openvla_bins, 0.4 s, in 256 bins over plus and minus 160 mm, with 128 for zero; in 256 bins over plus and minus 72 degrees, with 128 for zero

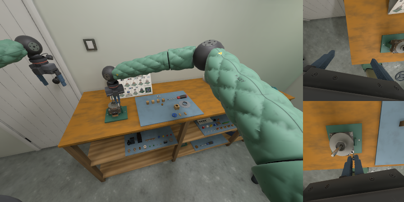R -238 4 715, 0 78 63, 91 -25 32, 8. L -599 -107 625, -1 78 63, 100 5 -5, 110. Camera 1461, 1 -78 -63

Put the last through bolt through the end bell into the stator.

125 129 127 128 128 128 17 128 128 128 128 128 128 255
